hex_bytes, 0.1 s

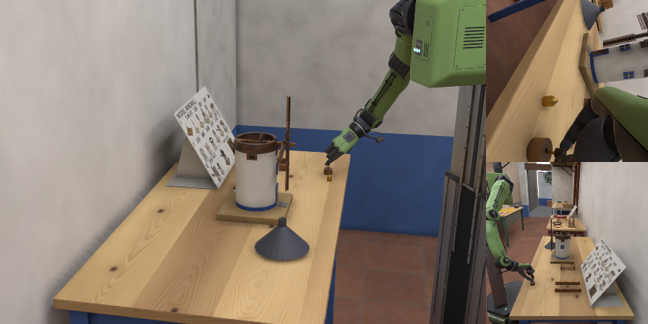R 313 794 2227, -55 77 32, -51 0 -86, 1, tips 15 35 124, 16 57 126, 6 44 67, -10 41 59. Base. Camera 1643, 0 34 94, 100 0 0

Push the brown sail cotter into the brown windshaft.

7E28077D3800800800FFF80080080080080080080180E7EF80080A7EA800800800
